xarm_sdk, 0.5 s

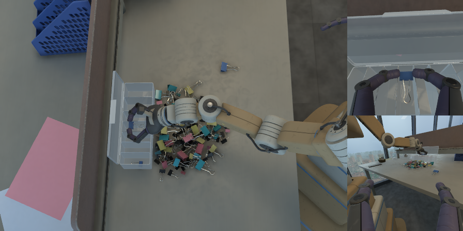R 274 -114 115, 8 99 -7, 99 -9 -13, 126, tips 0 -74 146, 0 74 147. L 563 568 79, 58 59 -56, 71 -70 0, 21, tips 0 21 130, 0 -16 131. Camera 16 736 1553, 30 -19 -94, -69 -72 -7
right.set_servo_cartesian([273.9, -114.2, 114.7, -119.3, -81.7, 24.2])
right.set_gripper_position(850)
right.move_thumb(0.0, -74.4, 146.1)
right.move_index(0.0, 73.6, 146.7)
left.set_servo_cartesian([563.2, 568.0, 78.9, -179.9, -56.0, 45.1])
left.set_gripper_position(141)
left.move_thumb(0.0, 21.1, 129.6)
left.move_index(0.0, -16.5, 130.7)

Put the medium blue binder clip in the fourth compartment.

right.set_servo_cartesian([274.0, -114.0, 114.7, -119.6, -81.7, 24.5])
left.set_servo_cartesian([563.0, 567.8, 78.7, -180.0, -56.0, 45.2])
left.set_gripper_position(146)
left.move_thumb(0.0, 22.2, 129.7)
left.move_index(0.0, -17.5, 130.7)
